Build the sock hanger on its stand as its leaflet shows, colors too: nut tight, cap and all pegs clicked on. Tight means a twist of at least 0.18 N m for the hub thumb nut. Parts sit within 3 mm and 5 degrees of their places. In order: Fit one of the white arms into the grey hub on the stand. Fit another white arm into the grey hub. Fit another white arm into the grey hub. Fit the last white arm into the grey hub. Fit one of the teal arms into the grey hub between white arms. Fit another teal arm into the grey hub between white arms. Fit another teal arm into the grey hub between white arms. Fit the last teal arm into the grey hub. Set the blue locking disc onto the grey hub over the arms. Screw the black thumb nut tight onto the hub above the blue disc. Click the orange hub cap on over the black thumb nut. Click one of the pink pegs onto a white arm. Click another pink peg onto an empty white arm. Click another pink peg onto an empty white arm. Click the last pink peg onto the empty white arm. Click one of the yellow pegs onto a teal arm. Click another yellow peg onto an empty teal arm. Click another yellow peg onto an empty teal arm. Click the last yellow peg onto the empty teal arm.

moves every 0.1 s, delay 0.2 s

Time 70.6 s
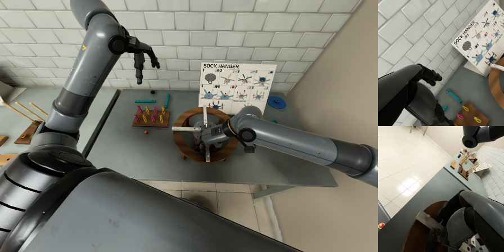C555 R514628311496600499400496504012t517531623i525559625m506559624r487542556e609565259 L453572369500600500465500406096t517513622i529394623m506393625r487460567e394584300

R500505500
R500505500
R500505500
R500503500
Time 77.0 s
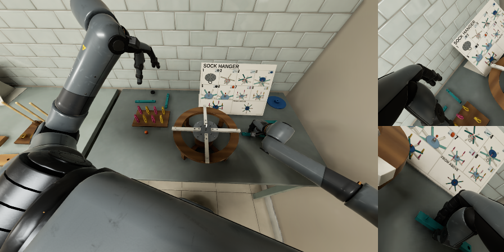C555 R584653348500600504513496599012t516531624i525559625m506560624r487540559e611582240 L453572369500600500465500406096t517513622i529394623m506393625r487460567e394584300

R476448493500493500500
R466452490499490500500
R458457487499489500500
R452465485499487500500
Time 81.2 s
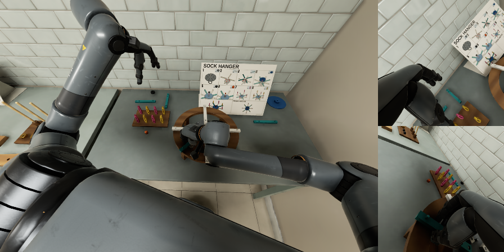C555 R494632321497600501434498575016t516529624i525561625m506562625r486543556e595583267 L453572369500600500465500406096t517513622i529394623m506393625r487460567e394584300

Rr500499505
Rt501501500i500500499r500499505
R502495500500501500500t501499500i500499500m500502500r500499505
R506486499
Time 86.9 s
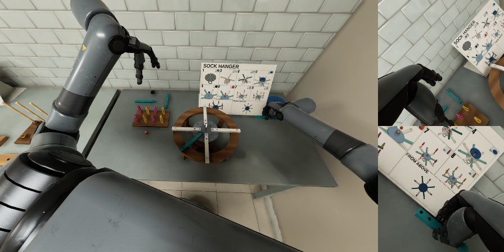C555 R608643372501600504500496600012t517533624i525561624m506560625r487542558e607571260 L453572369500600500465500406096t517513622i529394623m506393625r487460567e394584300

R447466488499485501500
R443474487499483501500
R440480487499482500500
R438485486499482500500e498492507
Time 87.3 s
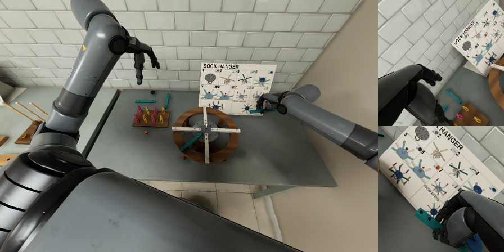C555 R589626368500600504481496598012t517533624i525561624m506560625r486542556e612563256 L453573369500600500465500406096t517513622i529394623m506393625r487460567e394584300

R438489486499482500500
R438494486500482500500
R438497486500482501500
R442503487499484501500
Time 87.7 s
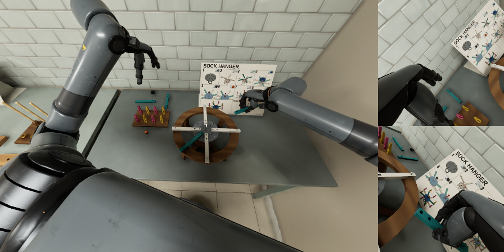C555 R562619362500600503456497590012t517533624i525561624m506560625r486542556e611560258 L453572369500600500465500406096t517513622i529394623m506393625r487460567e394584301

R449507489499486500500
R462511492500489500500
R476513495500493500500
R489509497500496501500
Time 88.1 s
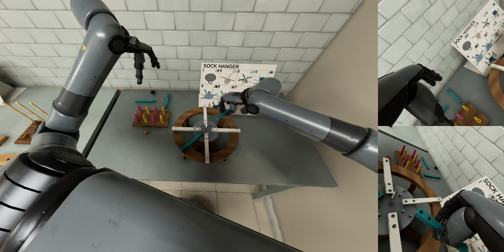C555 R537620357499600503436497576012t517533624i525561624m506560625r486542556e606563265 L453572369500600500465500406096t517513622i529394623m506393625r487460567e394584301

hold
hold
hold
R501504499
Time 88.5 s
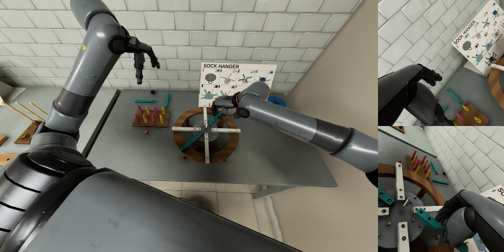C555 R531623355498600503430497571012t517533624i525561624m506560625r486542556e604565267 L453572369500600500465500406096t517513622i529394623m506393625r487460567e394584300

R502509497500500499500e501500499
R502510497
R501508499
R500507500
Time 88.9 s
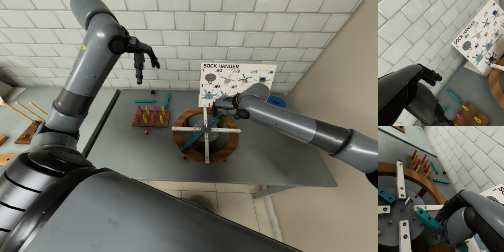C555 R531625355499600503430497571012t517533624i525561624m506560625r486542556e604566267 L453572369500600500465500406096t517513622i529394623m506393625r487460567e394584300

R499506500
R500506500
R500506500
R500505499
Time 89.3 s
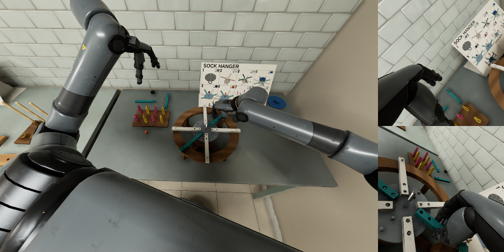C555 R531628355499600503430497571012t517533624i525561624m506560625r486542556e603567267 L453572369500600500465500406096t517513622i529394623m506393625r487460567e394584301

R500505499
R500504499
R500501500
hold
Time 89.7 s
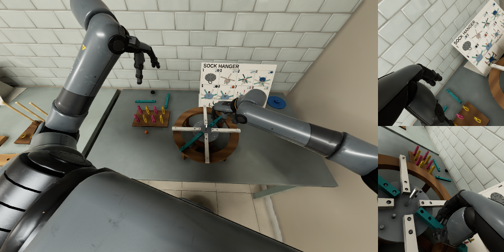C555 R531631354499600503430497571012t517533624i525561624m506560625r486542556e603568267 L453572369500600500465500406096t517513622i529394623m506393625r487460567e394584301

hold
Rt501505499i500497500m500497499
Rt500499500i500499500m500499500
Ri500501500m500501500
Rt500499500i500502500m500502500
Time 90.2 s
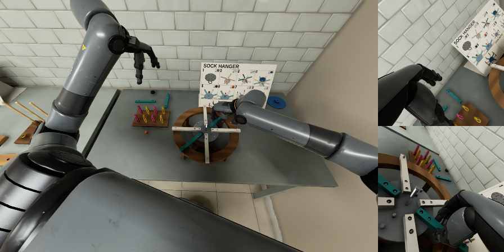C555 R531631354499600503430497571012t517532624i525561625m506560625r486542556e603568267 L453572369500600500465500406096t517513622i529394623m506393625r487460567e394584301

Rt500499500i500503500m500503500
Rt500498500i500503500m500503500
Rt500496500i500503500m500505500r500500501
Ri500501500m500503500r500499505
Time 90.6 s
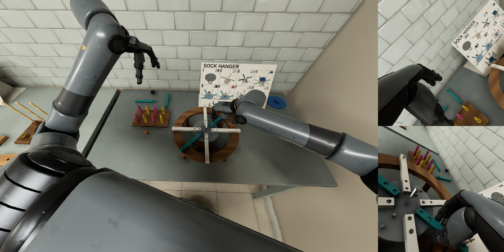C555 R531631355499600503430497571017t517530624i525564625m506563625r486542556e603568267 L453572369500600500465500406096t517513622i529394623m506393625r487460567e394584301

Ri500501500r500497506
Rr500498507
R501494499r500499505 L500502500t500495502i499505501m500506500
R502484498r500500504 L500507500t500489502i499511501m500511500
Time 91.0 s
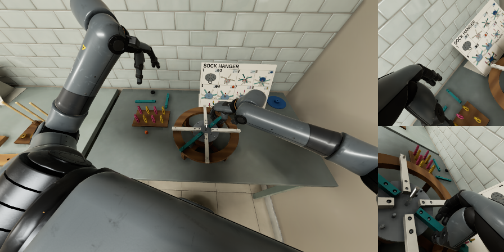C555 R531631355499600503430497571023t517527624i525566625m506567625r487540562e603568267 L453572369500600500465500406096t517513622i529394623m506393625r487460567e394584301

R509474493 L498519503500499500500t500489502i499512501m500512500
R520467484500501500500 L494535508t500489500i499512500m500512500
R533465475500502500500 L489545516501497500500t500490500i499511500m500512500
R543469468499503500500 L484548526501495500500t500491500i499511500m500512500
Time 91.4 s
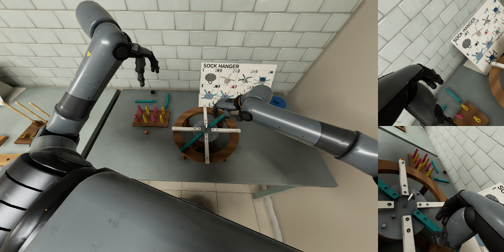C555 R534623352499600503430497572023t517527624i525566625m506567625r487540566e605565265 L453578370500600500465500406079t517502624i528406625m506405625r487460567e394586298

R547475464499504500500e525470452 L479546534501494500500t500489500i499511500m500512500
R549479462499504500500 L475543540501493499500t500490500i499512500m500512500
R551481461498503500500 L472540543502492499500t500491500i499512500m500512500
R551484461498503499500 L470536545502491500500t500491500i499506500m500505500
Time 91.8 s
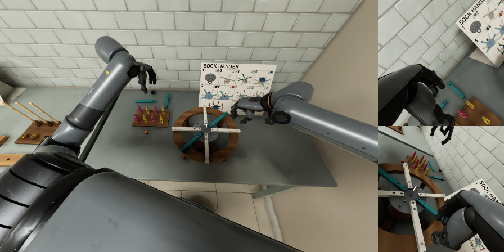C555 R553610338499600504434497575023t517527624i525566625m506567625r487540567e616554248 L445599382500600500472500404051t517489624i526421625m506421625r487460567e393592292

R551484461499504499500 L471535545502491500500t500490500i500505500m500505500
R552485461498504500500 L472536545502491500500t500498499i500504499m500503499
R552485461498503500500 L473539543502492500500t501488497i499509498m500510498r500500498
R552484462498503500500 L475543539502493500500t500499500i500501500m500501500r500499500
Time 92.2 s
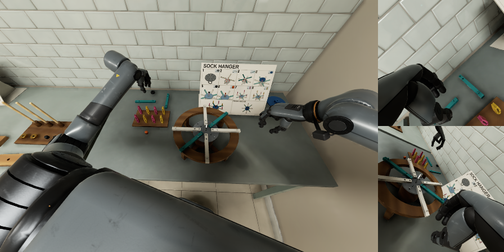C555 R575602321500600503438498579023t517527624i525566625m506567625r487540567e621540222 L432616401501600501485502401031t517478624i526431625m506430625r487460567e397594295

R552483462498504500500 L479547532502494500500t500491499i500503500m500502500r500500499
R552482461499504500500 L485549524502495500500t499502501i500496501m500497501r500500501
R551479461499504500500 L491545515502497500500
R551476463499504500500e480485473 L495536508
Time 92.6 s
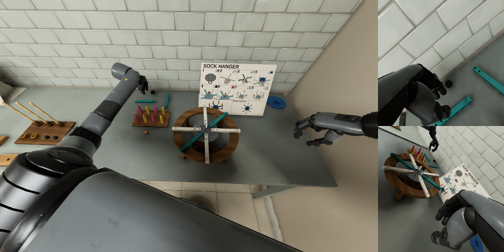C555 R597595304500600501443499582023t517527624i525566625m506567625r487540567e614525202 L422636416501600502494502400020t517471623i525436624m506434624r487460566e405595302

R547472465498503500500 L498523503m500499500
R541467469498502500500 L500509501501499501500
R530466477499502500500
R518469487
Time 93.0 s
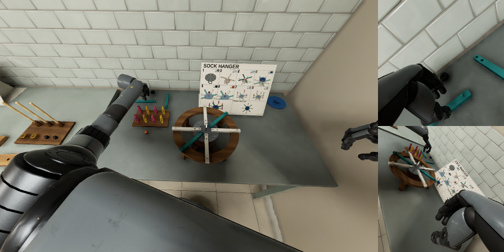C555 R617584288500600501447500585023t517527624i525566625m506567625r487540567e604517189 L420649419501600503496503400025t517474623i525432625m506432624r487460567e410597304

R508478495
R503490499
hold
hold
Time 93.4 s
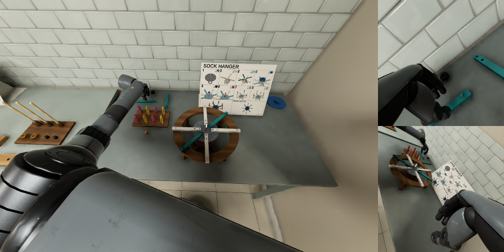C555 R624572284500600501448500586023t517527624i525566625m506567625r487540567e601515186 L420649419500600504496504400026t517474624i525432625m506432624r487460567e411597304

hold
hold
L500512502500498499500
L500523503500496499500
L501522502500497500500
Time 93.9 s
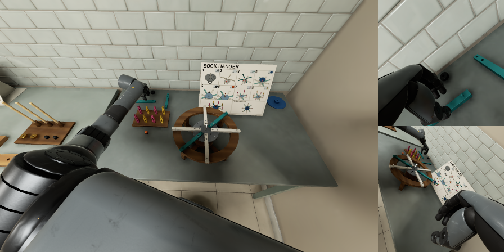C555 R624572283500600500448500586023t517527624i525566625m506567625r487540567e601515186 L420649419500600504496504400026t517474624i525432625m506432624r487460567e411597304

L500515501
L500510500501499500500
L500507499
L500507499
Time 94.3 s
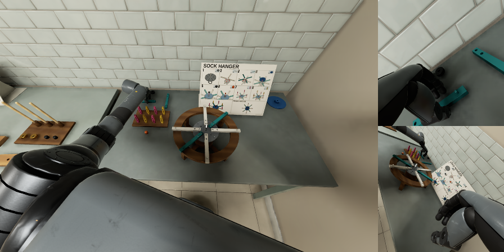C555 R624572283500600500448500586023t517527624i525566625m506567625r487540567e601515185 L421658420501600504500504400026t517474624i525432625m506432624r487460567e415598305

L500508500
hold
hold
Lt501500500
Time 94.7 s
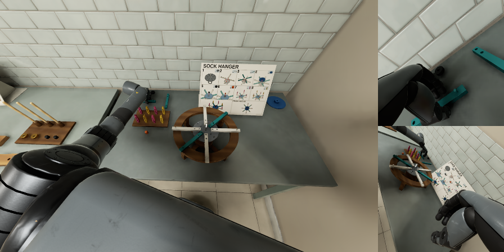C554 R624572284500600501448500586023t517527624i525566625m506567625r487540567e601515186 L421658421501600505501505400026t516475623i525432625m506432624r487460567e415599307

L499508499
Lt501497500i500503500m500502500
L499505499t501496501i499505500m500505500
L499502499i499506500
L500501500t501496500i499506500m500505500
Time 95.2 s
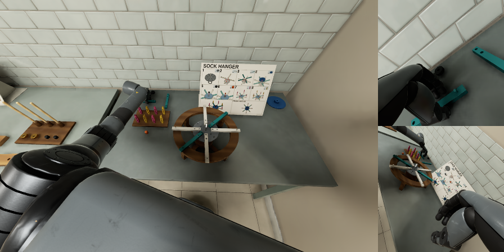C554 R624572284500600500448500586023t517527624i525566625m506567625r487540567e601515186 L421658421501600504501504400024t516474623i525434625m506433624r487460567e415599307

Lt500494500i499506500m500505500
Lt500493499i499506499m500505500
Lt500499500i500503500m500505500
R500500500 Lt501496499i500502499m500501500
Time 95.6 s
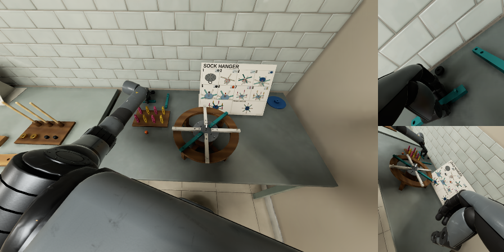C555 R624572283500600500448500586023t517527624i525566625m506567625r487540567e601515186 L421658420501600504501504400014t516471624i525441625m506440625r487460567e415599305

Lt501492498i500504499m500502499r500500499
Lt501488497i500506498m500503498r500500497
Lt502486497m500504498
Li499507498r500500497
L499500500t502488497r500500497
L499497500r500500497
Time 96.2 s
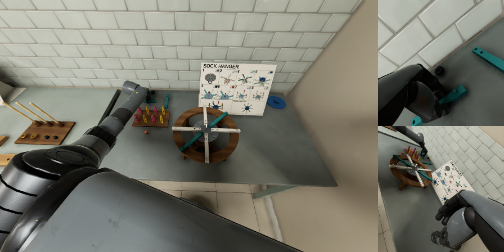C555 R624572283500600500448500586023t517527624i525566625m506567625r487540567e601515186 L421658420501600504501504400011t516469624i525442625m506441625r487460564e415599305

L500487500
L502474499m500505498r500500497
L506461495500501500500
L511452489500503500500
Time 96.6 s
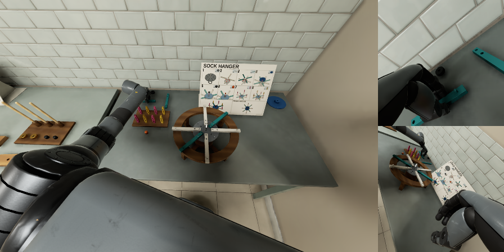C555 R624572283500600500448500586023t517527624i525566625m506567625r487540567e601515185 L421656420501600504501504400011t517469624i525441625m506441625r487460561e414599305

L520448482500505500500r500499498
L528448475499506500500e482495489
L534453469499507500500
L540459464499509500500r500499499
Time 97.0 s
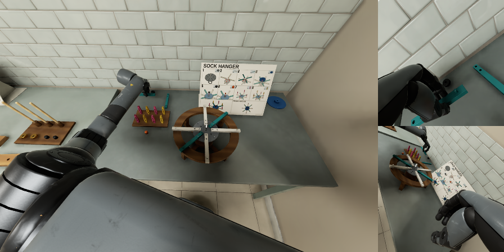C555 R624572283500600500448500586023t517527624i525566625m506567625r487540567e601515186 L426636416501600505497505400011t517469624i525441625m506441625r487459558e408598301

L543466462499510500500
L545470460499510500500
L547476459499510500500
L549480458499510500500
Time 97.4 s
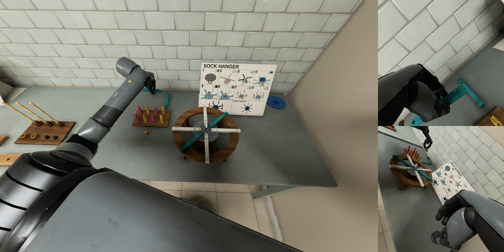C555 R624572283500600500448500586023t517527624i525566625m506567625r487540567e601515186 L442618401501600505485505401011t517469624i525441625m506441625r487458557e402597296

L549483457499511500500
L549485457499511499500
L550489456499511499500
L551492456499511500500
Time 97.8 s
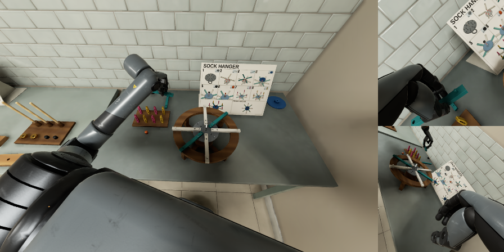C555 R624572283500600500448500586023t517527624i525566625m506567625r487540567e601515186 L463609383501600505470505405011t517469624i525441625m506441625r487458557e403599294

L551494456499511500500
L551496456499511500500
L551499456499511500500
L550501456499511499500
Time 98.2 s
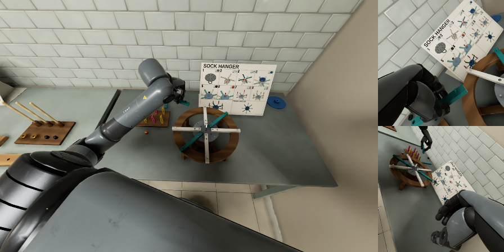C555 R624572283500600500448500586023t517527624i525566625m506567625r487540567e601515186 L485605364502600504455505411011t517469624i525441625m506441625r487458557e407602296

L550504456499511499500
L549507457500510500500
L549511457500510500500
L548516458499510499500
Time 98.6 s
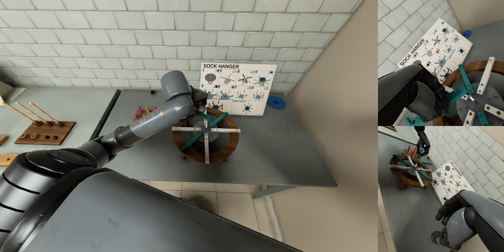C555 R624572283500600500448500586023t517527624i525566625m506567625r487540567e601515186 L507605344503600503441504419011t517469624i525441625m506441625r487458557e417605300

L543522462499510499500
L536526468499508500500
L524527479500505500500
L513525489500503499500e499503495
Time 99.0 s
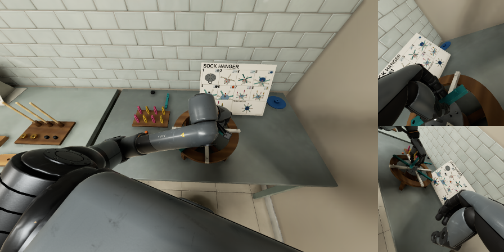C555 R624573283500600500448500586023t517527624i525566625m506567625r487540567e601515186 L527612326503600503430504429011t517469624i525441625m506441625r487458557e429608302

L505516496
hold
hold
hold
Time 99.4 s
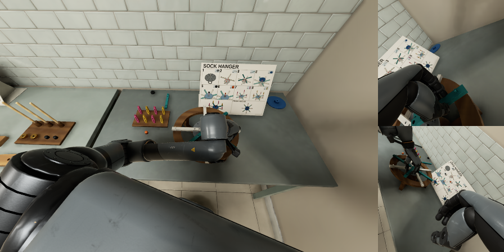C555 R624573283500600500448500586023t517527624i525566625m506567625r487540567e601515186 L535622320503600502427504432011t517469624i525441625m506441625r487458557e431610300

L500508501
L500515502
L499515501
L499510500
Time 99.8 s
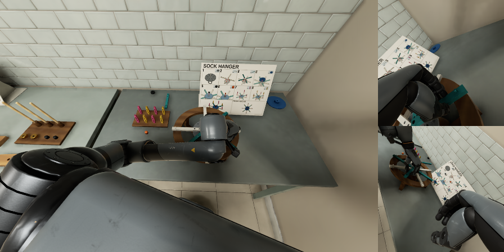C555 R624573283500600500448500586023t517527624i525566625m506567625r487540567e601515186 L535624320503600502426504432011t517469624i525441625m506441625r487458557e431610299

L500507500
L500506500
L500505500
L500505500t500489497r500499500
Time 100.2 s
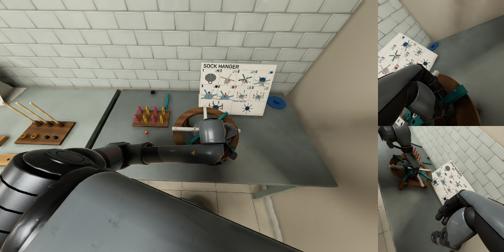C555 R624573283500600500448500586023t517527624i525566625m506567625r487540567e601515186 L535629320503600502426504432011t517469624i525441625m506441625r487458557e429610298

L500506500
L500506500
hold
hold
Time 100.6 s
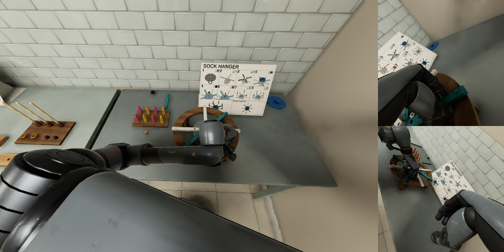C555 R624573283500600500448500586023t517527624i525566625m506567625r487540567e601515186 L535631320503600503427504432011t516469624i525441625m506441624r486457556e429611297

hold
Lt501494499i500504499m500502499
Lt500499500i500500501m500500501
Lt500501500i500499500m500499500
Lt500501500i500498500m500498500
Lt500502499i500498499m500498499
Lt500502500i500497500m500497500
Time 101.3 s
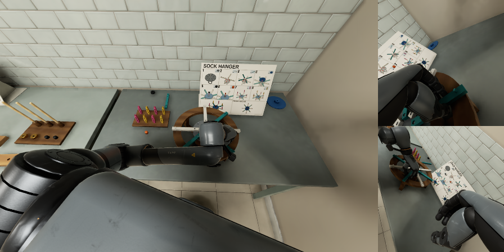C555 R624573283500600500448500586023t517527624i525566625m506567625r487540567e601515186 L535632320504600502427504432013t516471624i525441626m506440625r486457557e429611297

Lt500505499i501491499m500494500r500501504
Lt501502500i501490499r500502506
Lt501500500m500497500r500502507
Li500499500r500501505
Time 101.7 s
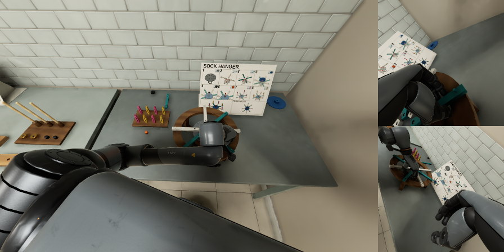C555 R624573283500600500448500586023t517527624i525566625m506567625r487540567e601515186 L535632320503600502427504432023t516475624i525435625m506435625r487458559e429611297

L500495500i500502501r500501504
L499486500t500499500
L499474500i500502500
L500462500
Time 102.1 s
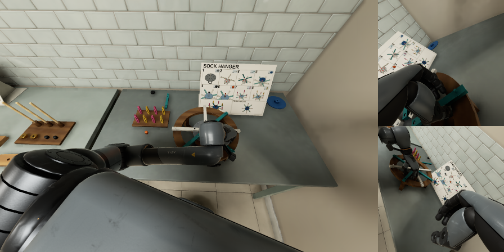C555 R624573283500600500448500586023t517527624i525566625m506567625r487540567e601515186 L535631320503600502427504432024t517474624i525432625m506433625r487460566e429611297

L500455500
L500452500
L500457500
L500467500
